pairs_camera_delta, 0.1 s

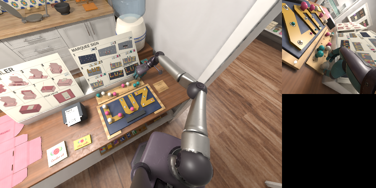R -22 -140 870, -30 37 88, -85 30 -42, 32, tips 15 23 124, 23 71 125, 7 70 125, -10 40 66, -22 39 59. Base. Camera 719, 0 -51 -86

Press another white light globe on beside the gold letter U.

position x=+1 y=+3 z=+5 rotation rx=+0.1 ry=+0.0 rz=+0.0 grip=-1 thumb thumb_x=+0 thumb_y=+0 thumb_z=+0 index index_x=+1 index_y=+0 index_z=+0 middle middle_x=+0 middle_y=+0 middle_z=+0 ring ring_x=+0 ring_y=+0 ring_z=+0 little little_x=+0 little_y=+0 little_z=-1 | base forward=+0 left=+0 turn_left=+0.0
